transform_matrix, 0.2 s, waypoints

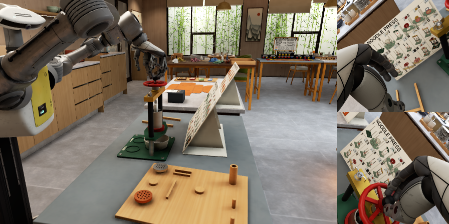R 588 6 336, 0 -1 -100, 98 20 0, 13, tips 16 34 134, 26 64 135, 7 63 135, -11 46 60. L 553 304 332, 0 0 -100, -94 34 0, 49, tips 13 -18 134, 25 -83 136, 7 -84 135, -11 -43 71. Base. Camera 508 -1041 492, 12 95 -29, 99 -13 -1
right matrix: -0.198 0.980 -0.001 0.588 0.980 0.198 -0.013 0.006 -0.012 -0.003 -1.000 0.336; gripper: 0.013; thumb: 0.016 0.034 0.134; index: 0.026 0.064 0.135; middle: 0.007 0.063 0.135; ring: -0.011 0.046 0.060
left matrix: -0.336 -0.942 0.003 0.553 -0.942 0.336 0.001 0.304 -0.002 -0.003 -1.000 0.332; gripper: 0.049; thumb: 0.013 -0.018 0.134; index: 0.025 -0.083 0.136; middle: 0.007 -0.084 0.135; ring: -0.011 -0.043 0.071
base: 0.000 0.000 0.000

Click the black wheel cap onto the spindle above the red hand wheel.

right matrix: -0.198 0.980 -0.001 0.587 0.980 0.198 -0.012 0.005 -0.011 -0.003 -1.000 0.334; gripper: 0.000; thumb: 0.015 0.055 0.127; index: 0.024 0.053 0.131; middle: 0.007 0.053 0.131
left matrix: -0.336 -0.942 0.003 0.553 -0.942 0.336 0.002 0.304 -0.003 -0.002 -1.000 0.332; gripper: 0.048; middle: 0.007 -0.084 0.136; ring: -0.011 -0.044 0.070
